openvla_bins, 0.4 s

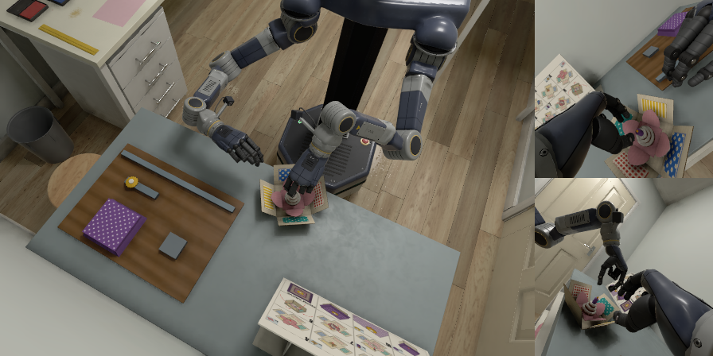R -38 -51 1023, 57 74 36, 49 5 -87, 28, tips 15 25 124, 24 69 125, 6 69 125, -10 40 66, -22 39 60. L 83 19 1001, -8 48 87, 57 -69 44, 28, tips 15 -26 124, 24 -68 125, 6 -68 125, -10 -40 66, -22 -39 60. Base. Camera 1020, 1 -44 -90

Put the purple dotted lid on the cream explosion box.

128 115 103 128 128 128 75 128 128 128 128 128 128 128 128 128 128 128 128 128 128 128 128 116 103 128 128 128 75 128 128 128 128 128 128 128 128 128 128 128 128 128 128 128 128 128 128
